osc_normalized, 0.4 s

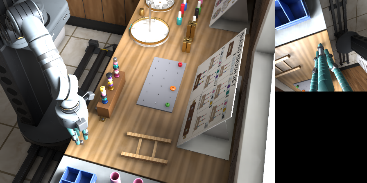R 429 -409 49, 0 1 -100, -92 -40 0, 24. Base. Camera 838 -956 1122, -19 59 -78, 96 29 -2

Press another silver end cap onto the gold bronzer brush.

[-0.001, -0.008, -0.033, 0.000, 0.000, 0.000, 0.63, 0.000, 0.000, 0.000]
